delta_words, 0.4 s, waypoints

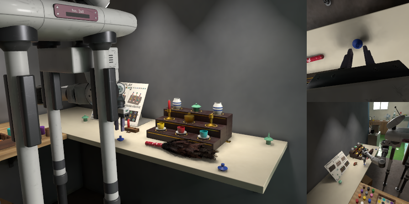R -192 415 1348, 0 100 0, -82 0 57, 31. Base. Camera 485, 0 20 98, 100 2 0

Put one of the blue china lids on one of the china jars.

R right 1 down 41 close 31 B500500500
